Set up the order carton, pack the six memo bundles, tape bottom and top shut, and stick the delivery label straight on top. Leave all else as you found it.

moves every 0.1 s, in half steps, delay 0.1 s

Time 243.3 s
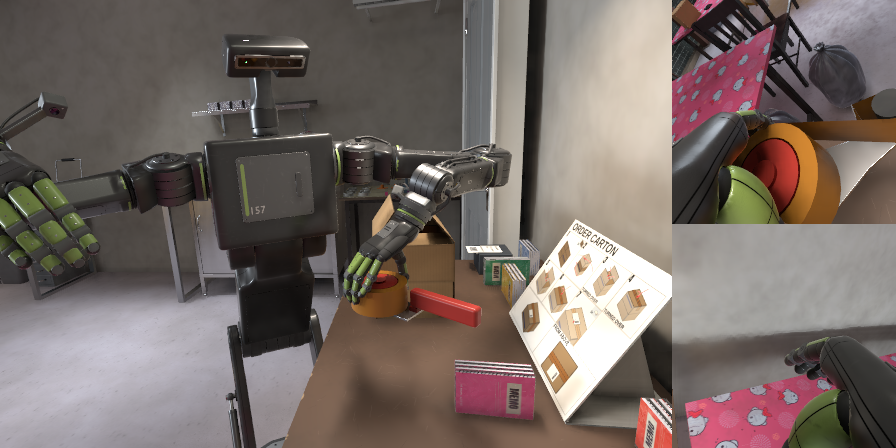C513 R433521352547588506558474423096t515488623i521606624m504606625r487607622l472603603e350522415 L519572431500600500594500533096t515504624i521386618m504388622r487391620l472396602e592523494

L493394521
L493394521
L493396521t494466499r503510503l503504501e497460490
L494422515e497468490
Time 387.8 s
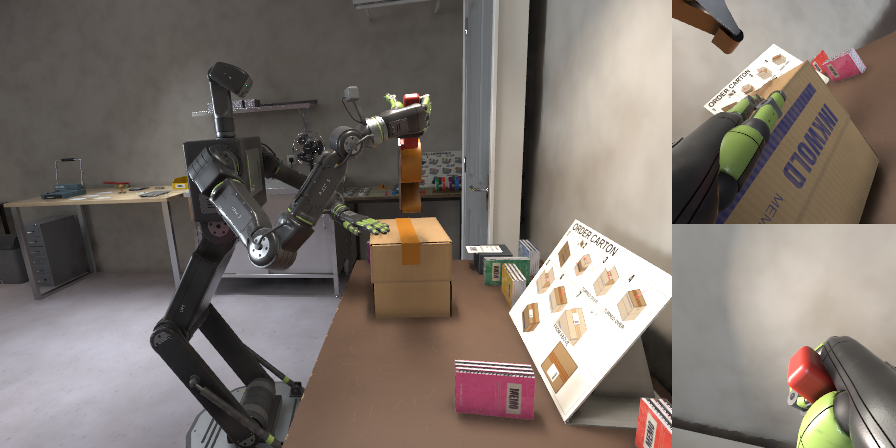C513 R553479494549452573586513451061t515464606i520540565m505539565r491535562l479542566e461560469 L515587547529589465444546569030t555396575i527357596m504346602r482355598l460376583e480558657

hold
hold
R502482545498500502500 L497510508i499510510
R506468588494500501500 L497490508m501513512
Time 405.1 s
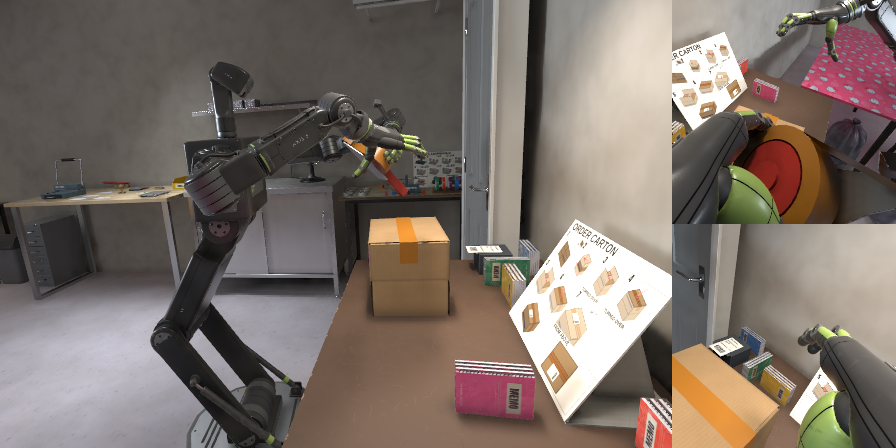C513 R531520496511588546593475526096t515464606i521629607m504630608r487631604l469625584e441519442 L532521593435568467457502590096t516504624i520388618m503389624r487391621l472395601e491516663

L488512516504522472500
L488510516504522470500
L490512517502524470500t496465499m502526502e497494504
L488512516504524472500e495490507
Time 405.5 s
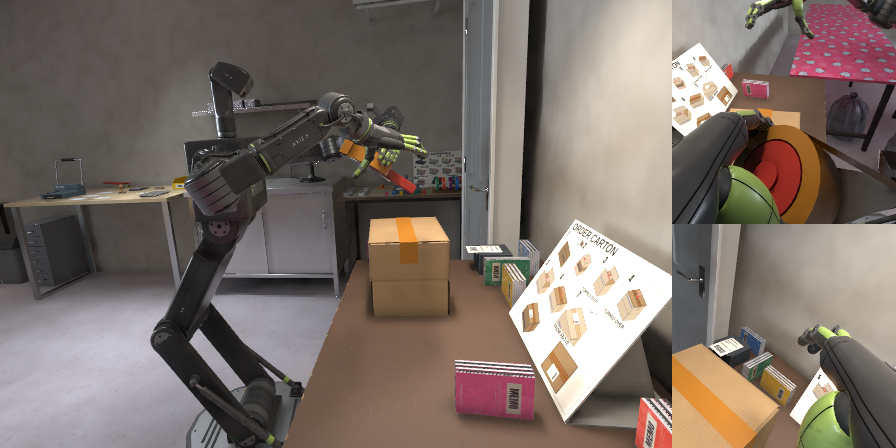C513 R531520497511588546593475526096t515464606i521629607m504630608r487631604l469625584e441519442 L530525597446582479474507596096t516504624i520388618m503389624r487391621l472395601e490516663

L487512518504522472500e495498509
L488512516502522470500e497500510
L488514516502522470500
L488512516504522472500
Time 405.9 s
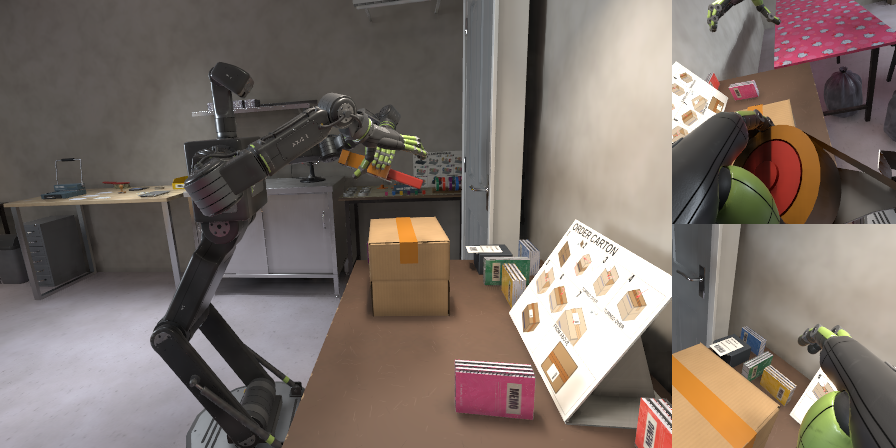C513 R531520497511588546593475526096t515464606i521629607m504630608r487631604l469625584e441519442 L529528600460591488491509599096t516504624i520388618m504389624r487392621l472395601e489515666

L487514518504522472500t494465499
L487512518502522470500
L488512516502522470500
L488514516504522472500
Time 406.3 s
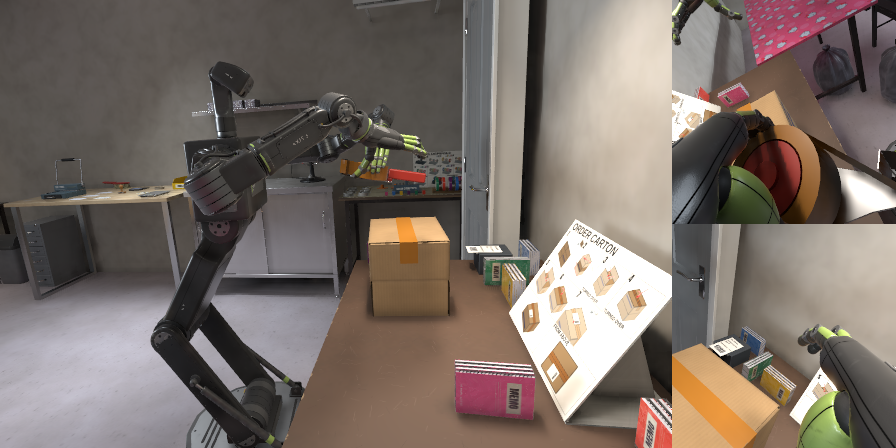C513 R531520497511588546593475526096t515464606i521629607m504630608r487631604l469625584e441519442 L528532604479598496509506599096t516504624i520388618m504389624r487392621l472395601e487517670

L488514516504522474500
L490506511502514484500
hold
hold
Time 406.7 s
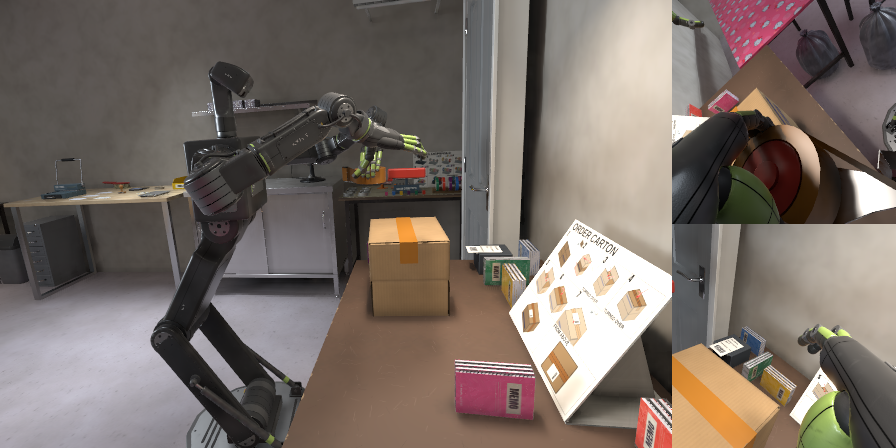C513 R531520497511588546593475526096t515464606i521629607m504630608r487631604l469625584e441519442 L526536607499600500526500597096t516504624i520388618m504389624r487392621l472395601e484518673

hold
hold
Lt493464499i498515505r505516504
R497496504 L497494504
hold
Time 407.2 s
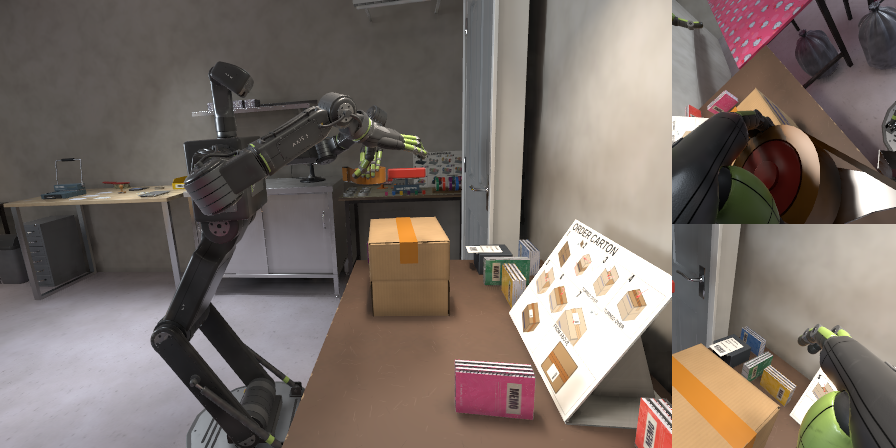C513 R531520497511588546593475526096t515464606i521629607m504630608r487631604l469625584e441519442 L526536607499600500527500596096t516504624i520388618m504389624r487391621l472395601e484518673

Lr505514503
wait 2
B500500499
Lr504515503 B502501493
B504501486
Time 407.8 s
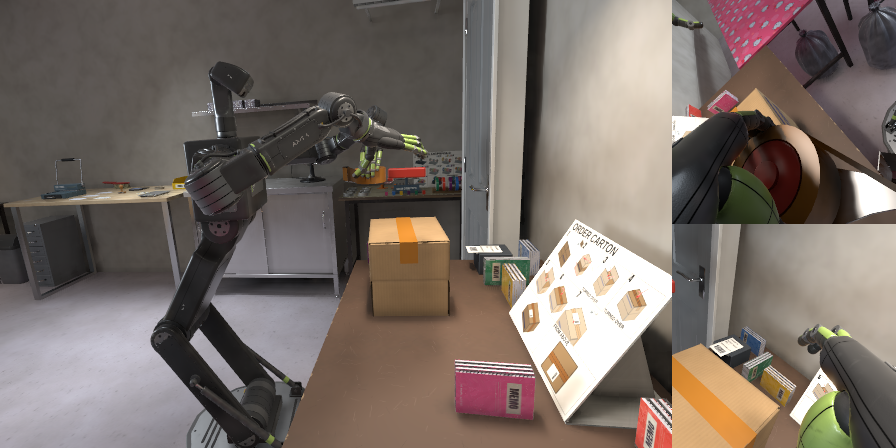C513 R531520497511588546593475526096t515464606i521629607m504630608r487631604l469625584e441519442 L526536607499600500527500596096t515504624i521387618m504389624r488391621l472395601e484518673

B506502478
Lr504517504 B508502471
R498498502 B511503463
L498496502 B513503457
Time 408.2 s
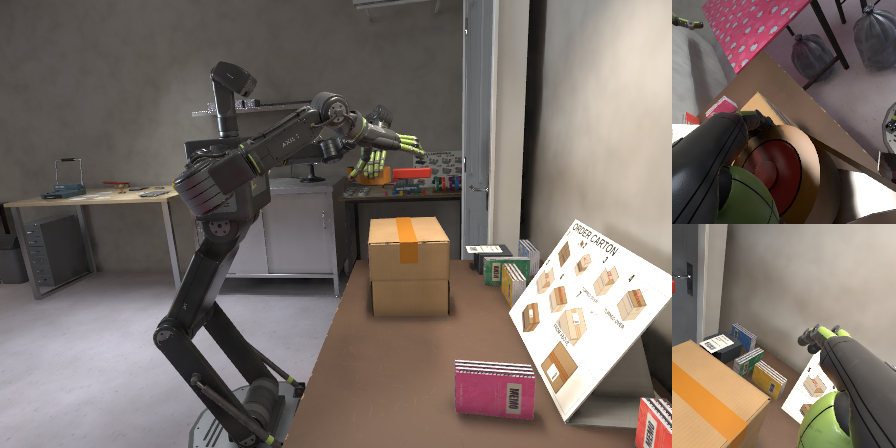C513 R529520491514588545594475521096t515464606i521629607m504630608r487631604l469625584e435519441 L530536602499600500531500595096t515504624i521387618m504389624r488391621l472395601e493518669

B514504451
Lr504515504 B516504445
L496494501498500498500 B517504439
B519505434
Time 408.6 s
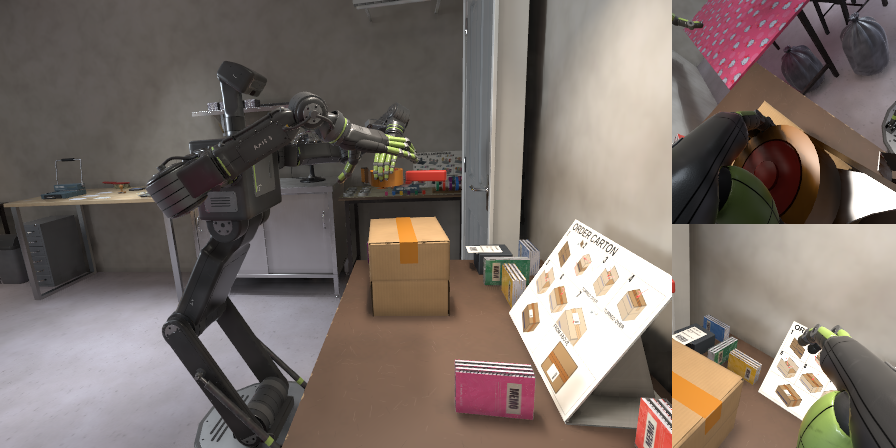C513 R522520474521588542597475506096t515464606i521629607m504630608r487631604l469625584e422519440 L540536583499600501546500589096t515504624i521387618m504389624r488391621l472395601e513518657

Lr504514503 B520505430
L500496502 B521505426
B522505423
B523505421
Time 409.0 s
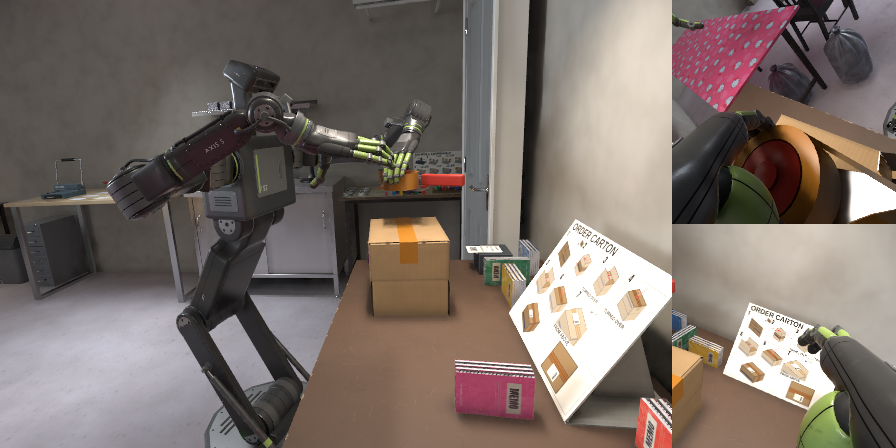C513 R507520454529588537596475485096t515464606i521629607m504630608r487631604l469625584e402519441 L548536557500600500564500577096t515504624i521387618m504389624r488391621l472395601e537518634

Lt495464499r504515504 B523505419
B523506418
B524506417
Lr504514503 B524505418
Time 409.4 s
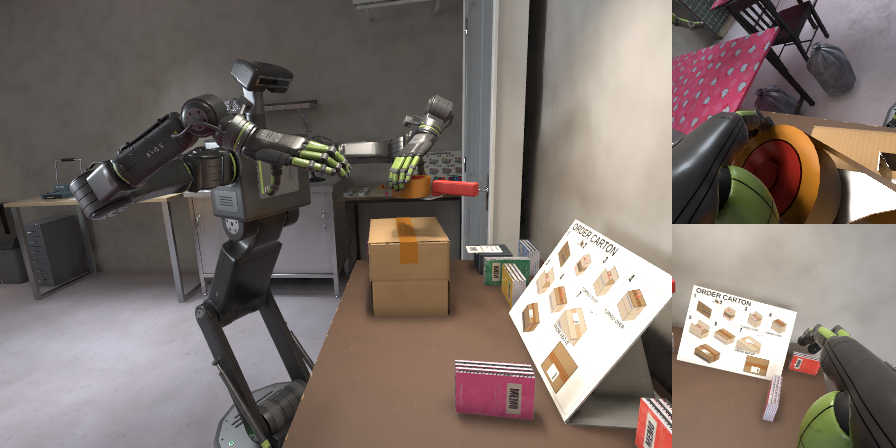C513 R485520435538588529589475462096t515464606i521629607m504630608r487631604l469625584e380519449 L550536524500600500581500559096t515504624i521387618m504389624r488391621l472395601e558518602

B523505419
B522506421
B522506423
Lr504516504 B522505426
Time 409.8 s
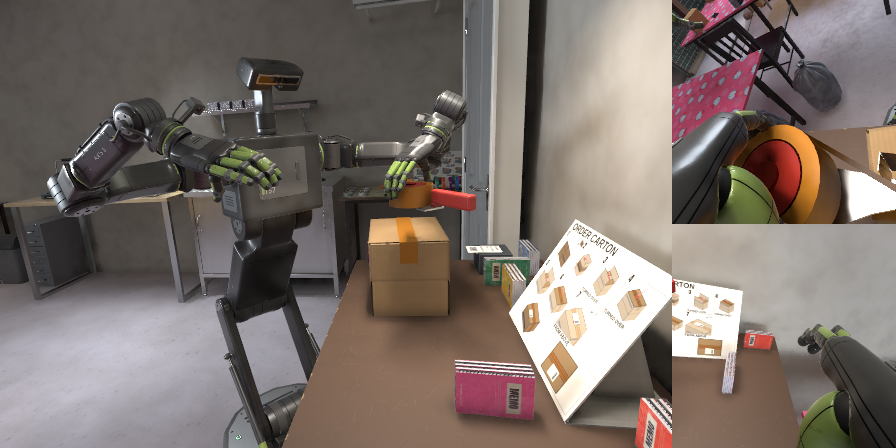C513 R459520422543588519577475441096t515464606i521629607m504630608r487631604l469625584e361519461 L544536492500600500593500537096t515504624i521387618m504389624r488391621l472395601e571518566

B520504430
B519504434
Lr504515503 B517505438
B516504445
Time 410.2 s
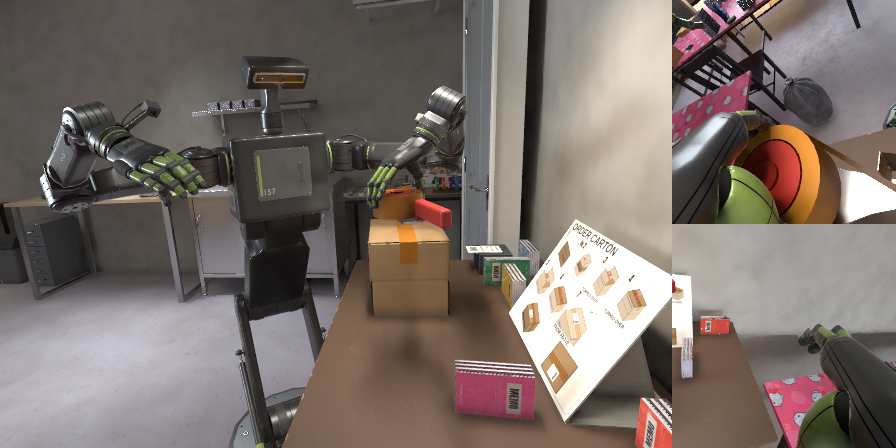C513 R434520416546588509562475426096t515464606i521629607m504630608r487631604l469625584e347519475 L532536466500600500599500516096t515504624i521387618m504389624r488391621l472395601e575518532

B514504451
Lr504516504 B512503457
B510503463
B509503470
